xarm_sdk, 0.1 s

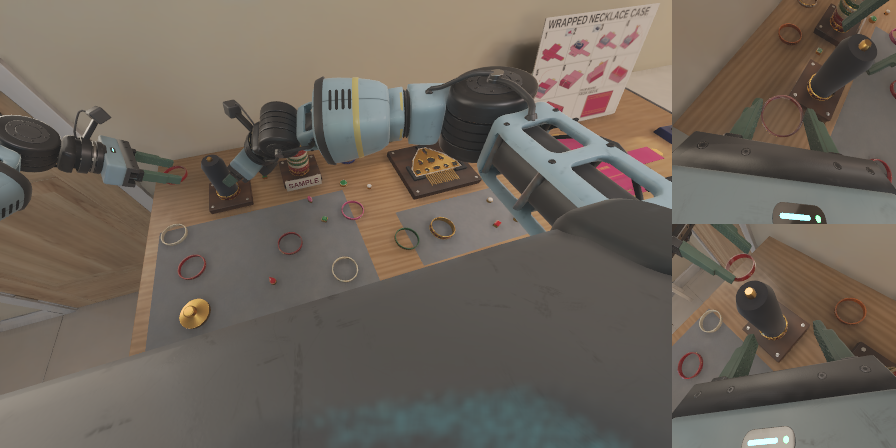R 613 91 936, 45 55 -70, 78 -63 1, 78. L 665 256 928, 25 -66 -71, -94 -34 -1, 58. Base. Camera 165 -20 1329, 50 -15 -85, -28 -96 0
right.set_servo_cartesian([613.4, 90.7, 936.5, 179.3, -45.5, 51.5])
right.set_gripper_position(604)
left.set_servo_cartesian([665.4, 256.5, 927.7, -179.6, -44.5, -70.1])
left.set_gripper_position(448)
base.move(0.0, 0.0, 0.0)

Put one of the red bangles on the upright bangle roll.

right.set_servo_cartesian([635.8, 58.0, 974.4, 179.6, -45.4, 45.0])
left.set_servo_cartesian([656.4, 228.7, 966.2, -179.9, -44.5, -70.1])
left.set_gripper_position(372)
base.move(0.1, 0.0, 0.0)
